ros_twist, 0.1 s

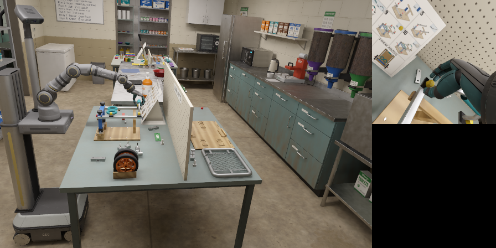R 666 4 197, 1 0 -100, 100 1 1, 28, tips 13 19 104, 18 59 105, 4 59 105. Base. Camera 649 -1850 831, 18 90 -38, 98 -17 8

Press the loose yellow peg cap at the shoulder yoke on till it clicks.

twist: {linear: {x: 0.048, y: -0.004, z: 0.038}, angular: {x: 0.00, y: 0.00, z: 0.00}}
gripper: {position: 0.028}
thumb: {thumb_x: 0.000, thumb_y: 0.000, thumb_z: 0.000}
index: {index_x: 0.000, index_y: 0.000, index_z: 0.000}
middle: {middle_x: 0.000, middle_y: 0.000, middle_z: 0.000}
cmd_vel: {linear: {x: 0.000, y: 0.000}, angular: {z: 0.00}}
